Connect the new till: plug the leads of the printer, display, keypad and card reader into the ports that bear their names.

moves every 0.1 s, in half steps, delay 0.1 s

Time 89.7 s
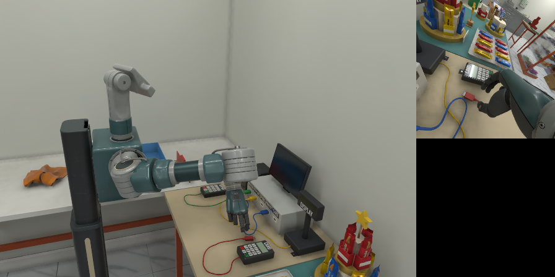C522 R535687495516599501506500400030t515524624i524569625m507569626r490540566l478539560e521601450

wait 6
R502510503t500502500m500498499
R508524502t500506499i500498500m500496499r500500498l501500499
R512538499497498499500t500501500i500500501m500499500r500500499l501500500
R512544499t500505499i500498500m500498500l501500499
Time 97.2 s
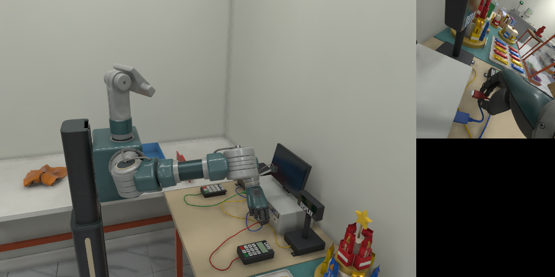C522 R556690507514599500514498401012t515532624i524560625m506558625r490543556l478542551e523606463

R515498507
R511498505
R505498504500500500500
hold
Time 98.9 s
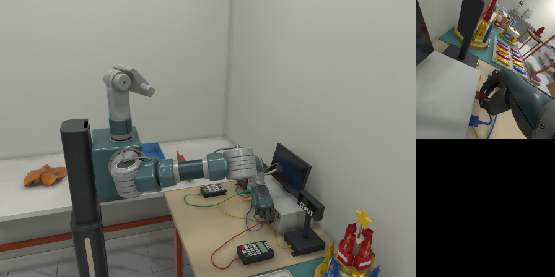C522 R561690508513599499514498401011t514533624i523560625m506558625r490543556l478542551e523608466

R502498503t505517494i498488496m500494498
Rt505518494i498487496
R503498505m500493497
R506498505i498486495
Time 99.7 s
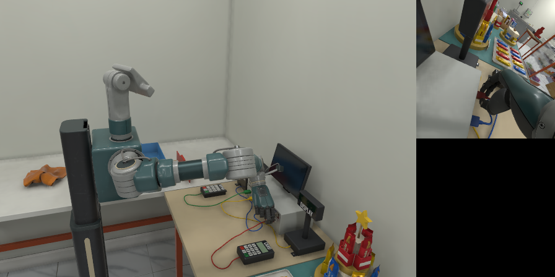C522 R562690508512599499513497401010t514534623i523560626m506558625r490543556l478542551e523608467

hold
R507496507
R510496510
R512496511
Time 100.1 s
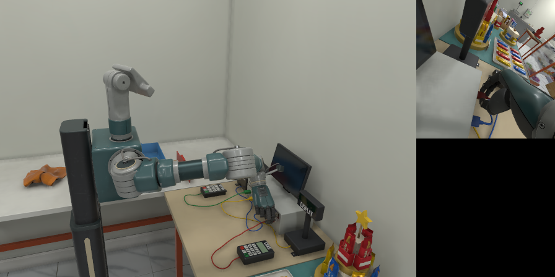C522 R562690509512599499513497401010t514534623i523560626m506558625r490543556l478542551e523608467

R515496511
R516496513t503517494i499489496m500491496
R514498512
R512496511
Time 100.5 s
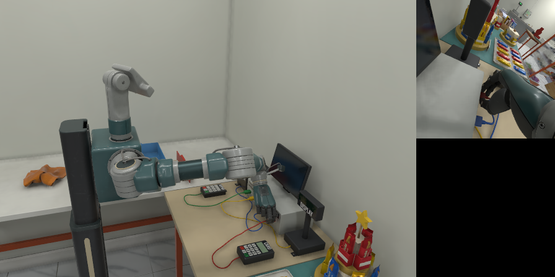C522 R563690509512599498513497401010t513534623i524561626m505559625r490543556l478542551e523609468

hold
hold
R503498505t503514496i498489497m500492497e499490498
R497498499t503512497i498490497m501493497
R493498497t503510497i498491497m501494497
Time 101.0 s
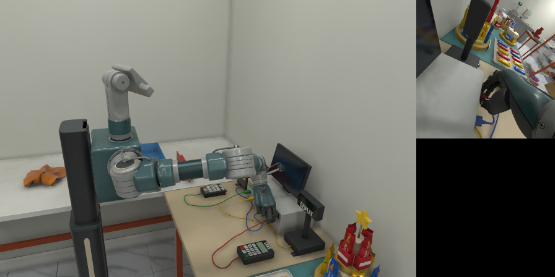C522 R563690509512599499513497401010t513534623i524561626m505558625r490543556l478542551e523608468

R491500497t502510497m500495498
R491500497t501509497i499492497
Ri499493498m500496499
R493498500t501510497i498492497m500495498
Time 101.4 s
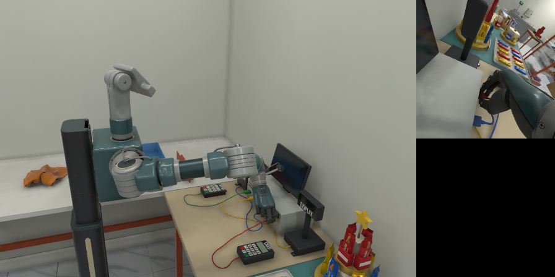C522 R562690509513599499514498401011t515533624i524560626m506557625r490543556l478542551e523607467

Ri498492498
R496498501 B500500500
hold
hold
hold
R498498501
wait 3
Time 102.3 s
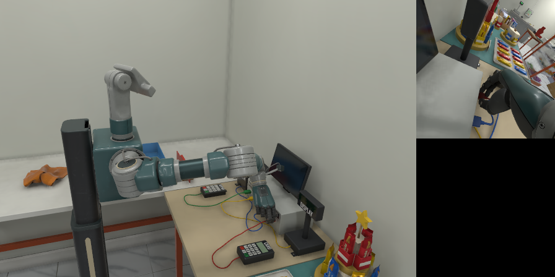C522 R562690509513599499514498401011t515533624i524560626m506557625r490543556l478542551e523607467

hold
R496500501t501507498i499495498m500499499r500500501l500500501
R493500500t500498499i500504499m500508500r500499504l501499504
Rt500488501i501513500m500517501r501498508l501498507
Rt499485501i501515500m500518501l501498504
Ri499513500r500499505
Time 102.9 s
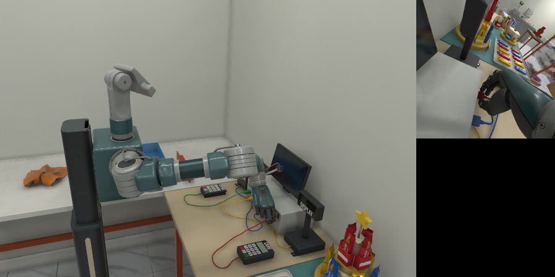C522 R562690509513599499514498401026t515527624i525567626m506568625r490541562l478540556e523607467

Rt500493500r500499503l500500502
Rr500500502l500500502
hold
Rl500500501
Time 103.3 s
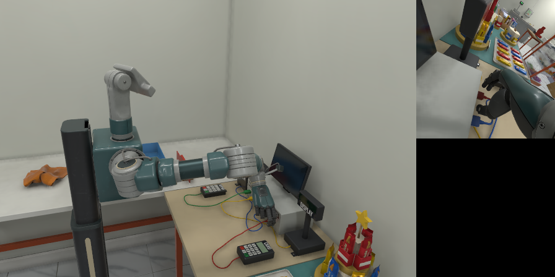C522 R562690509513599499514498401044t515517625i523576625m506576625r490541566l478540559e523607467

Ri500499500
hold
Rl501500501
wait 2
R496488501t500501500
R490474500
R481454501
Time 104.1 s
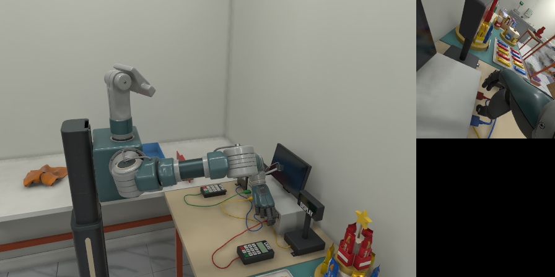C522 R561687509513599500514498401044t515517625i523576625m506576625r490541566l479540559e523605466

R468436503
R449430507501496494500
R430434512504492488500
R418442515506490484500
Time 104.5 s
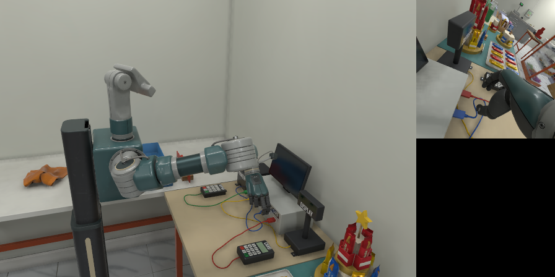C522 R551674510518598501517498401043t515518625i523576625m506576625r490541566l479540560e521596461

R413450519506488481500
R413454519506488481500e482452505
R415456518505488482500e474436518
R424460516504490485500e474442523
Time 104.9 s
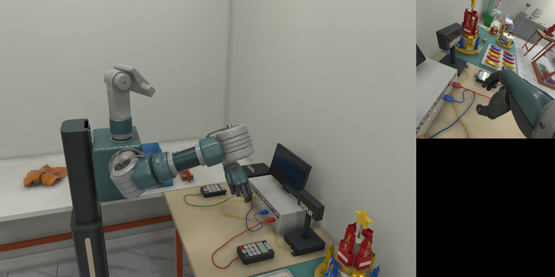C522 R533663514532595508526500403043t515518625i523576625m506576625r490541566l479540560e516584462

R435468516504492488500e481462518
R454478510503494491500
R470486506501496494500
R483490504501496497500
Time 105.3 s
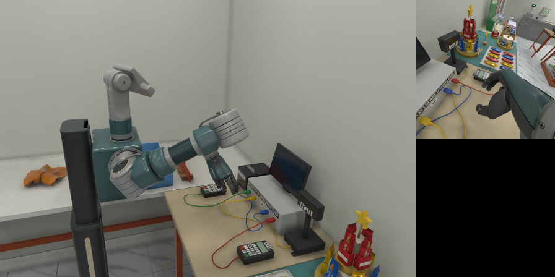C522 R523658516538592512530500405043t515518625i523576625m506576625r490541566l479540560e513578465

R491496504e492486506
Re492486506
R497498502
hold
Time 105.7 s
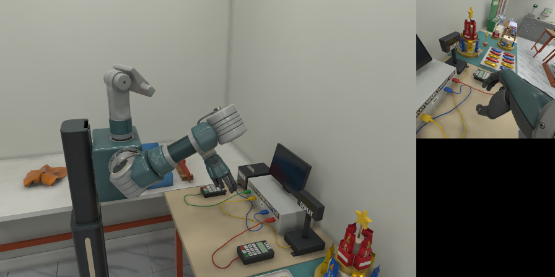C522 R522657516539591512531500405043t515518625i523576625m506576625r490541566l479540560e512576466

hold
hold
hold
hold
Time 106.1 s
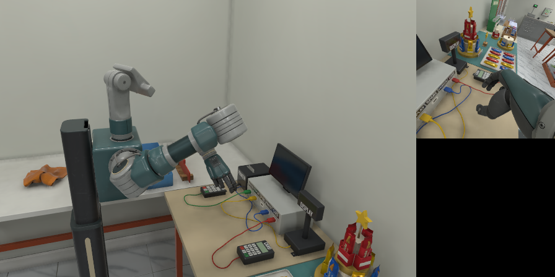C522 R523657516539591512531500405043t515518625i523576625m506576625r490541566l479540560e512576466

hold
hold
hold
hold
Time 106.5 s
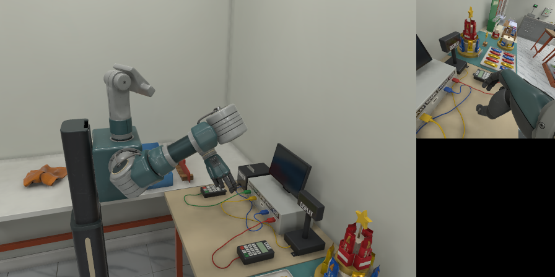C522 R523657516538591512531500405043t515518625i523576625m506576625r490541566l479540560e512576466

done
